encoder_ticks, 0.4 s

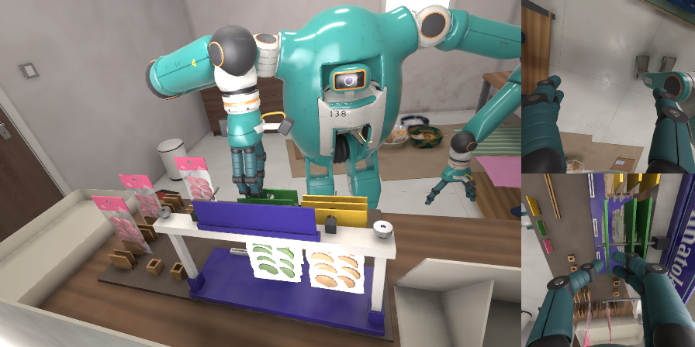R joints 82 69 -55 99 89 -98 63, 496 -280 1022, 8 -4 -100, 96 -27 9, 11, tips 0 -15 145, 12 14 147, -12 14 147. L joints 26 75 -92 116 -161 42 -7, 117 364 589, 0 0 -100, -1 -100 0, 126, tips 0 75 145, 12 -74 147, -12 -74 147. Torso joints 475. Base. Camera 909 -218 1298, -85 -10 -52, -1 98 -18
2987,2838,1421,3173,3066,931,2766,11,0,-15,145,12,14,147,-12,14,147,2340,2900,1004,3364,216,2523,1971,126,0,75,145,12,-74,147,-12,-74,147,475,0,0,2048

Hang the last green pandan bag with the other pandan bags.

3011,2815,1428,3172,3107,889,2790,12,0,-15,145,12,13,147,-12,14,147,2340,2901,1004,3364,216,2523,1971,126,0,75,145,12,-74,147,-12,-74,147,475,0,0,2048
